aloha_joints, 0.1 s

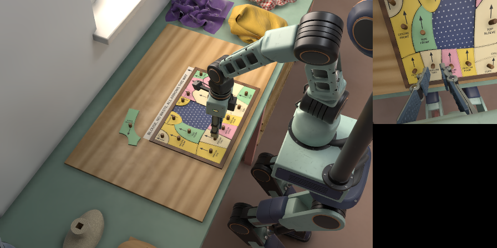R joints -78 24 -72 140 38 38 -29, 321 69 70, 0 -1 -100, 11 -99 1, 28. Torso joints 268. Base. Camera 62 887 1220, 25 -55 -80, -91 -42 0
[-1.368, 0.413, -1.248, 2.449, 0.657, 0.660, -0.509, 0.20, 0.268, 0.000, 0.000, 0.000]

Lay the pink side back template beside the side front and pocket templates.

[-1.266, 0.388, -1.278, 2.467, 0.625, 0.652, -0.624, 0.20, 0.268, 0.000, 0.000, 0.000]
